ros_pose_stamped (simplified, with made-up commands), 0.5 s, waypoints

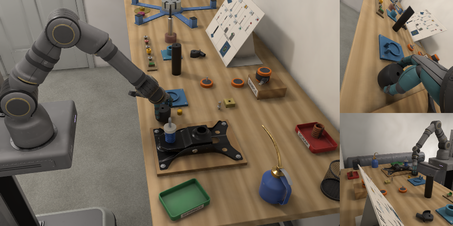R 509 121 41, 0 1 -100, 66 75 1, 56, tips 13 6 105, 20 74 105, 5 74 105. Base. Camera 396 -820 817, 11 76 -64, 99 -15 -1
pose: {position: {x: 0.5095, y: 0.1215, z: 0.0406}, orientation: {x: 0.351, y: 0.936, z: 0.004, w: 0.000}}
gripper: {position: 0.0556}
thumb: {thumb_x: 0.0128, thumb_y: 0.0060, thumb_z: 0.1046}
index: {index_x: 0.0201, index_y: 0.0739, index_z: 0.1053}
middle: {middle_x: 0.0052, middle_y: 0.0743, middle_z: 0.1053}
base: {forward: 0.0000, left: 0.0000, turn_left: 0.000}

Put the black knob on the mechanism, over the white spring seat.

pose: {position: {x: 0.5085, y: 0.1119, z: 0.1535}, orientation: {x: 0.460, y: 0.888, z: 0.003, w: 0.002}}
gripper: {position: 0.0410}
thumb: {thumb_x: 0.0138, thumb_y: 0.0234, thumb_z: 0.1035}
index: {index_x: 0.0192, index_y: 0.0642, index_z: 0.1052}
middle: {middle_x: 0.0053, middle_y: 0.0654, middle_z: 0.1043}
base: {forward: 0.0001, left: 0.0000, turn_left: 0.000}
